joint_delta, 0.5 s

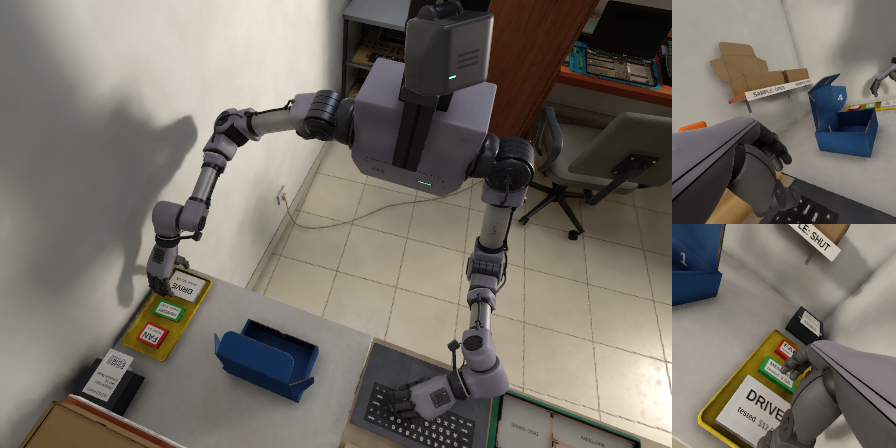R joints -16 64 99 56 -42 11, 445 -560 895, 0 0 -100, 100 1 0, 82, tips 15 -2 125, 25 95 125, 5 95 125, -15 95 122, -38 94 107. L joints 9 12 109 62 -71 -24, 523 152 944, 10 -54 -84, -74 52 -42, 29, tips 15 -25 125, 22 -69 126, 5 -69 126, -13 -69 122, -33 -70 109. Torso joints 488. Base. Camera 708 43 1921, -51 -18 -84, -35 94 1

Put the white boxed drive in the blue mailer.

R548409445471475421501t500500500m500500500r500500500l500501500 L500499500499500500499t500499500i500501499m500500500r500500500l500500500 B500500500
